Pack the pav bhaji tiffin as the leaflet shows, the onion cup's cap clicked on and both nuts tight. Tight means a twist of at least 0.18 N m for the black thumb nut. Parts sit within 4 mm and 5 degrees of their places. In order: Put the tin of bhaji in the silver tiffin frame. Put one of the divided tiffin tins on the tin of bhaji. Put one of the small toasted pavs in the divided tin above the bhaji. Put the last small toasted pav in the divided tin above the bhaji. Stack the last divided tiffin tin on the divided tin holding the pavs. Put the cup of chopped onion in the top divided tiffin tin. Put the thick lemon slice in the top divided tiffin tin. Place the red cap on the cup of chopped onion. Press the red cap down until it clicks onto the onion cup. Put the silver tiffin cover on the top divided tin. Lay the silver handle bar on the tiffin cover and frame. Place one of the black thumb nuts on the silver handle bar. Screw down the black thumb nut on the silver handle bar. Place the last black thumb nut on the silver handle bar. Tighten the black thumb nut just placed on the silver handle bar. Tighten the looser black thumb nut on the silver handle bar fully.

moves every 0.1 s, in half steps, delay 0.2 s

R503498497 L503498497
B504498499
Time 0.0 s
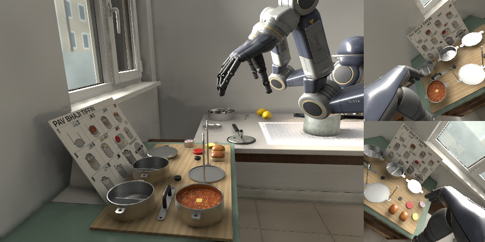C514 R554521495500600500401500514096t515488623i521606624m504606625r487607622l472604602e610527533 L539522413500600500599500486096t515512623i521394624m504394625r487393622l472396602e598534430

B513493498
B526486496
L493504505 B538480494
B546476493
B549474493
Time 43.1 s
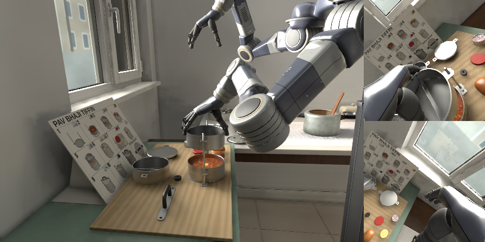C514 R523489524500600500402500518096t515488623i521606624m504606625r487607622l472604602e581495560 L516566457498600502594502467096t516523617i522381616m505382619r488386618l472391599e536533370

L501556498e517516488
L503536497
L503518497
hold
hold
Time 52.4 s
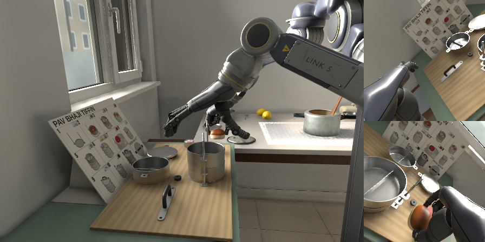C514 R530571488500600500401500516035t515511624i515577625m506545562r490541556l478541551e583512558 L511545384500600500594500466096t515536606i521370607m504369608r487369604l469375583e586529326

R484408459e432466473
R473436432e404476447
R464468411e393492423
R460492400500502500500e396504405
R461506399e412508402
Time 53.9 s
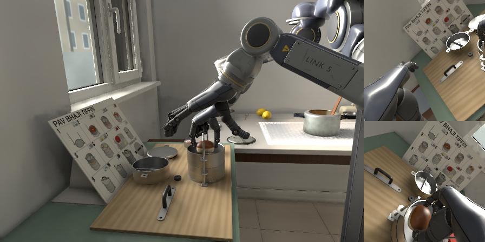C514 R514572448500600500402500518035t515511624i515577625m506545562r490543556l478541551e547513522 L511545383500600500594500466096t515536606i521370607m504369608r487369604l469375583e586529326

R502510504
R502522504e502504501
R502532504
R501534506
R502532504500498500500
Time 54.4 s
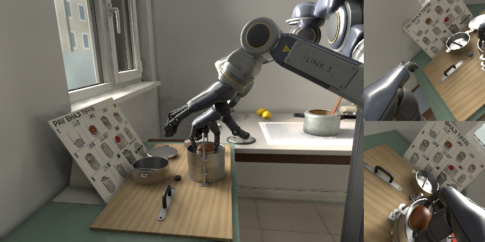C514 R514576449500600500402500518035t515511625i515576625m506545562r490543556l478541551e548514522 L511545383500600500594500466096t515536606i521370607m504369608r487369604l469375583e586529326

R503526503
R502520501
R503516503
R502510501
R502502501
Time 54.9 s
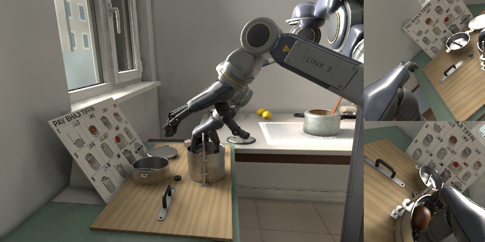C514 R514583449501600500401500517035t515511625i515576625m506545562r490543556l478541551e549518522 L511545383500600500594500466096t515536606i521370607m504369608r487369604l469375583e586529326

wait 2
Rt500512499i501489499
Rt500504500i500496500
Rt500499500i500501500
Rt500498500i500502500
Rt500497500i500503500
Rt500496500i500504500
Rt500495500i500507500m500499505r500498504l500499502
Rt500499500m500498507l501498505
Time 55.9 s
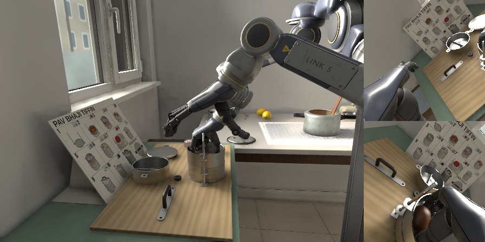C514 R514584449500600500401500517041t514507625i515581626m506545562r490543556l478541551e549518522 L511545383500600500594500466096t515536606i521370607m504369608r487369604l469375583e586529326

Rm500499508r500498507l500499504
Rt500502500m500500506
R502496501t501502500m500500505r500500504l500500502
R502484501i501501500m500500503r500500502e494488501
R503466503r500500502e493480505
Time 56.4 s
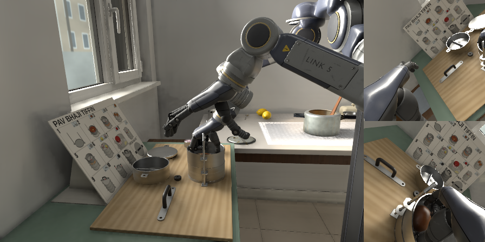C514 R514584449500600500401500517043t514506625i515586626m506543572r490540563l478540556e549518522 L511545383500600500594500466096t515536606i521370607m504369608r487369604l469375583e586529326

R504440508i500501500r500500502l500500502e492470509
R507418516503500500500e493462518
R513412531506500499500e499458527
R519418549507502498500e507456539
R526438570510502498500l501499501e518460551
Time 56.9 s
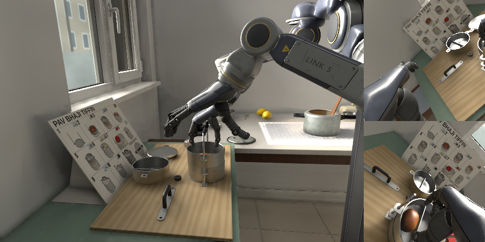C514 R515567453500600502401500517043t515507625i515587626m506543574r490541566l478540559e548510526 L511545383500600500594500466096t515536606i521370607m504369608r487369604l469375583e586529326

R531458585513500497500e531464564
R535478593513500497500e544474569
R535492596514500496500e551476567
R535500596515500497500e558480568
R535504596514500499500e564478560
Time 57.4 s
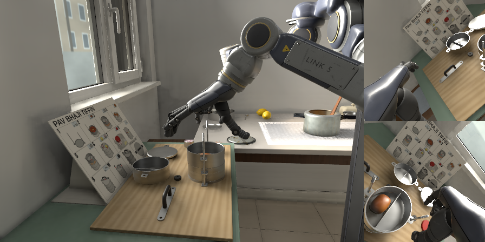C514 R523557476502599512402500517043t515507625i515587626m506543574r490540566l479539560e557501543 L511545383500600500594500466096t515536606i521370607m504369608r487369604l469375583e586529326

R534516595514502499500e569480558
R533532589513502497500e569484551
R529554575511500496500e559496538
R522572559510500498500e544514523
R514586537e525532507
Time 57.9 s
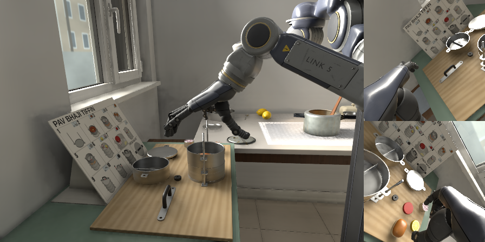C514 R531562498504597523402500518043t515507625i515587626m506543574r490540566l479539560e572497556 L511545384500600500594500466096t515536606i521370607m504369608r487369604l469375583e586529326

R508588519503500500500e510540498
R505568509e501532493
R503542503
R503520500 L503498500
hold
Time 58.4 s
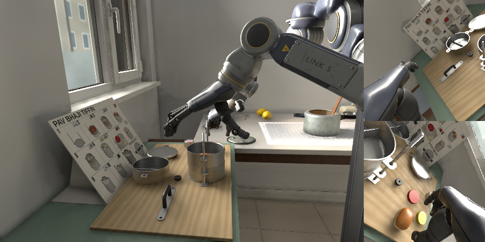C514 R533582506505596527402500518043t515507625i515587626m506543574r490540566l479539560e579504558 L511545384500600500594500466096t515536606i521370607m504369608r487369604l469375583e586529326

hold
hold
R500516500t500494500i500505500
R500534500
R502546501i500504500
R502548501
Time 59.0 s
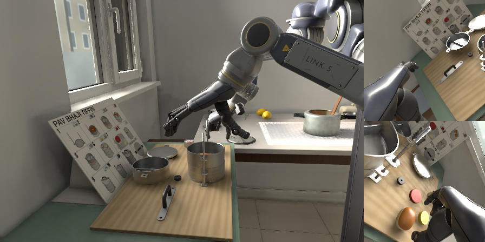C514 R533586506505596527402500518047t515504625i515590626m506543574r490540566l479539560e579508557 L511545383500600500594500466096t515536606i521370607m504369608r487369604l469375583e586529326

R502542501e496520492
R503534500e493516489
R502518501
hold
hold
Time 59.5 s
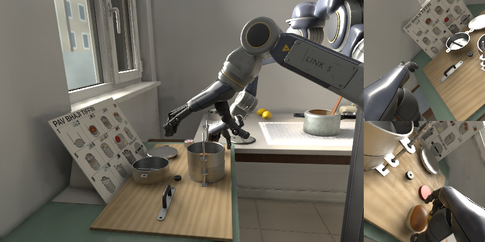C514 R533597506505596527402500518051t515501625i515592626m506543574r490540566l479539560e578513555 L511545383500600500594500466096t515536606i521370607m504369608r487369604l469375583e586529326

Rt500502500i500497500
Rt500503500i500496500
Ri500496500
Rt500503500i500496500
Rt500503500i500496500
Rt500503500i500496500
Rt500503500i500496500
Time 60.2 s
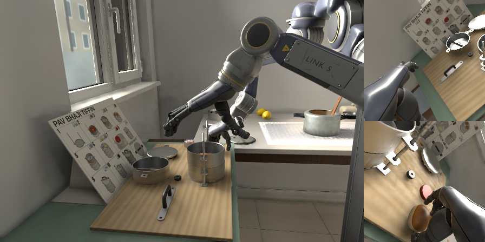C514 R533597506505596527402500518045t515505625i515586626m506543574r490540566l479539560e578513555 L511545383500600500594500466096t515536606i521370607m504369608r487369604l469375583e586529326

Rt500503500i500496500
Rt500503500i500495500
Rt500503500i500495500
Rt500503500i500495500
Rt500499500i500499500
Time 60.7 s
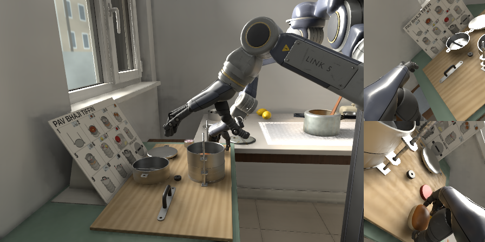C514 R533597506505596527402500518037t515509625i515580626m506543574r490540566l479539560e578513555 L511545383500600500594500466096t515536606i521370607m504369608r487369604l469375583e586529326

Rt500504499i500495499r500500499l500500499
Rt500510499i501490498m500500497r500500497l500500498
Rt501515499i502486498l501500497
Rm500500497r500500497
Rt501516499i501485498m500500497r500500497l501501497
Rm500500497r500500497
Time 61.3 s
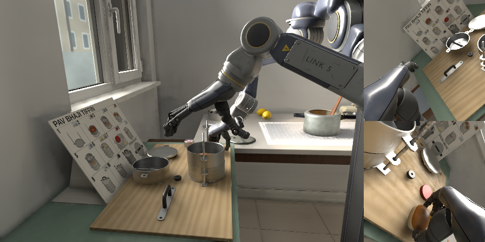C514 R533597506505596527402500518034t515510624i515577625m506543571r490540563l479539557e578513555 L511545383500600500594500466096t515536606i521370607m504369608r487369604l469375583e586529326

Rm500500497r500500497l500500498
R501496498m500500497r500500497l500500498
R501484498
R503466500m500500497r500501497l500501498
R502436501
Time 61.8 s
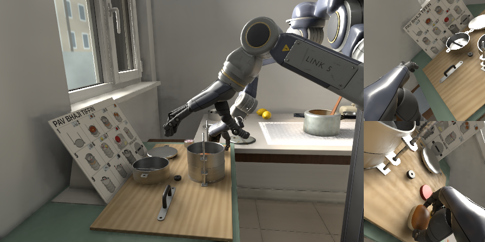C514 R533597506505596527402500518034t515511625i515577625m506544567r490540560l479539554e578513555 L511545384500600500594500466096t515536606i521370607m504369608r487369604l469375583e586529326

R502412501e500450516
R503400500m500501498r499501499l500501499e500442516
R501396498e503440515
R499396494e498442509
R497398487r500502499e490450500
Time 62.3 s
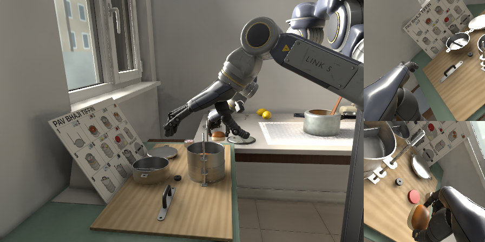C514 R533576506505596527402500518034t515511625i515576625m506544563r490542557l478541552e579499559 L511545384500600500594500466096t515536606i521370607m504369608r487369604l469375583e586529326

R490406468e466460485
R482418449e442472470
R473438429e416486447
R467460414e403498426
R465480404e403504413
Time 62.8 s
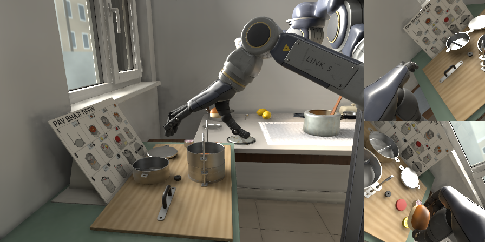C514 R530551498505596527402500518035t515511625i515576625m506545563r490543556l478541551e568490553 L511545384500600500594500466096t515536606i521370607m504369608r487369604l469375583e586529326

R464492401
R464498401500498500500
R466506405
R474536430e462522430
R486570457e479530452
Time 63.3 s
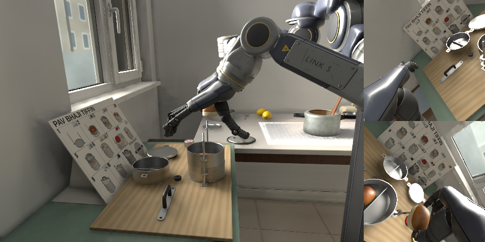C514 R520547474506596527402501517035t515511625i515576625m506545563r490543556l478541551e549492534 L510545383500600500594500466096t515536606i521370607m504369608r487369604l469375583e586529326

R494590482e493538477
R500592497
R503572503
R503546503
R502520501
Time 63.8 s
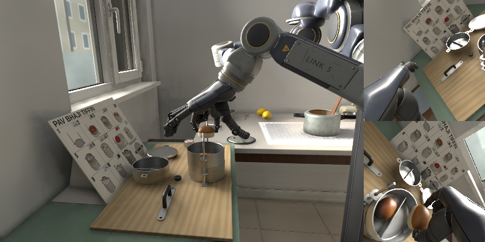C514 R516568463506596528402501517035t515511625i515576625m506545563r490543556l478541551e544503521 L511545383500600500594500466096t515536606i521370607m504369608r487369604l469375583e586529326

hold
Rt500516498
R503498503
hold
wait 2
R503500503
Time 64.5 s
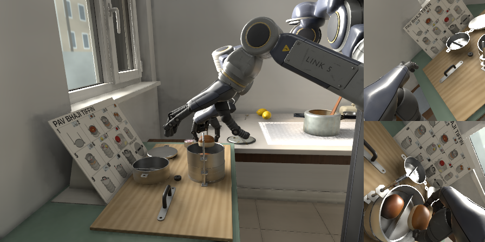C514 R516572463505596527401500517034t515511624i515577625m506545563r490543556l478541551e544504521 L511545383500600500594500466096t515536606i521370607m504369608r487369604l469375583e586529326

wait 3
R503508503
R503520503500502500500
R502532504499504502500e501512496
R502536504499504502500
R502532501
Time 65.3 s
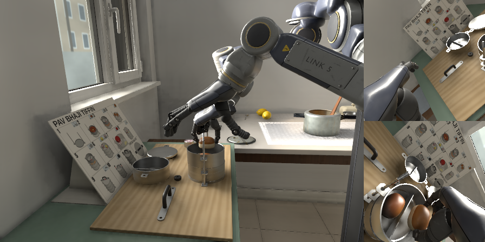C514 R517574463505596527402501518034t515511624i515577625m506545563r490543556l478541551e544506521 L511545383500600500594500466096t515536606i521370607m504369608r487369604l469375583e586529326

R502526501
R504520501
R503516503
R502510501
hold
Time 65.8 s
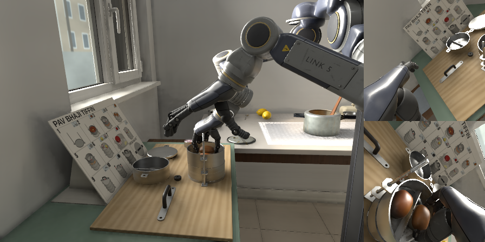C514 R517583463505596527402500519034t515511624i515577625m506545563r490543556l478541551e545510519 L511545383500600500594500466096t515536606i521370607m504369608r487369604l469375583e586529326

hold
hold
Rt500508499i501492499 L495498516
Rt500499500i500499500 L483498533500498500500
Rt500499500i500502500 L469498557499496502500
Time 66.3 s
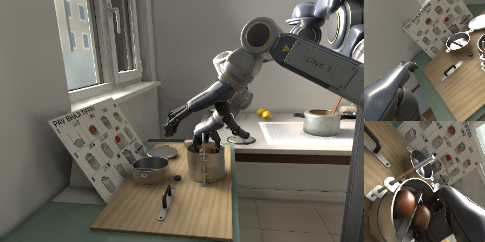C514 R516584463505596527402500519034t515511624i514577625m506545563r490543556l478541551e545510519 L510545384500600500594500466096t515536606i521370607m504369608r487369604l469375583e586529326

R500496503t500498500i500503500 L457498578499494502500
R500484503t500497500i500504500 L451498592500494500500
R503466503t500495500i500508500m500499503r500499502l500499502 L449498595500494500500e388480546
R504440501t500498500m500499506r500496504l501497503 L449498595500494503500e396476555
R504416501m500500507r500499505l500498505e492456509 L451498595500494503500e404480564
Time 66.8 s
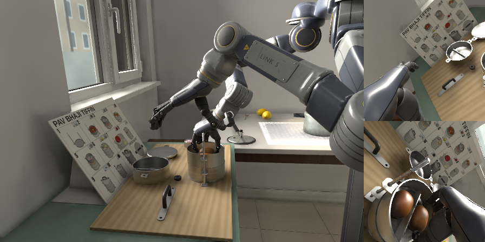C514 R516580463505596527402500519042t514506624i514582625m506544563r490543556l478541551e545509520 L498545405501600500596499471096t515536606i521370607m504369608r487369604l469375583e558526334

R504404508t501502500m500500506r500499503e496450517 L451498595502494501500e412482573
R506402518498500499500m500500505r500501504l500500502e503450528 L449498595500494500500e420478576
R513406534496500499500t500501500m500500504l501500502e516454547 L449498595499494502500e429476581
R518416551494500501500r500500503e531458564 L449500595500494503500e439478584
R524434571492500501500r500500502l501500502e550468584 L450508593502494501500e452482585
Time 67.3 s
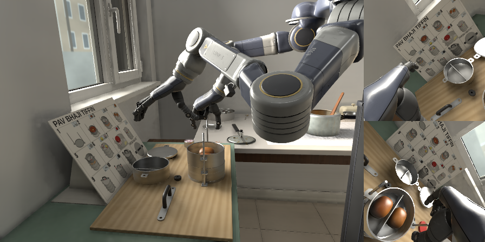C514 R517558466505596526402500519043t515507624i514587625m506543572r490541562l478539556e544499524 L485545428501600500597499476096t515536606i521370607m504369608r487369604l469375583e538521349

R529450585490500502500l500500502e573476598 L451520589502494501500
R532470593489500504500r500499501e596490604 L454540581500494503500
R534486597487498503500r500499501e622498604 L460560571500496503500
R534494597489498501500r500499501e641502599 L471582551
R533498599489500501500e655506579 L482596532502498501500
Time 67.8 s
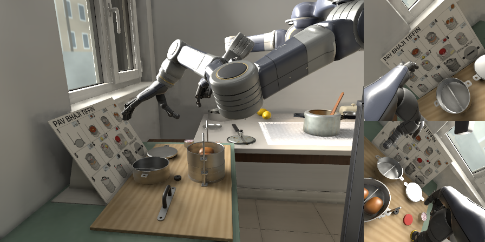C514 R525544490503599516402500519043t515507624i514587625m506544574r490540565l478539559e568491553 L470553454500600500598500482096t515536606i521370607m504369608r487369604l469375583e525517376

R533498599487500503500e669508558 L490602512
R534498597487500503500e676508537 L496598502
R532498593487500503500e668506515 L500576497
R530500586490500502500e646506498 L502550494
R521500566493500502500e597502489 L502524494
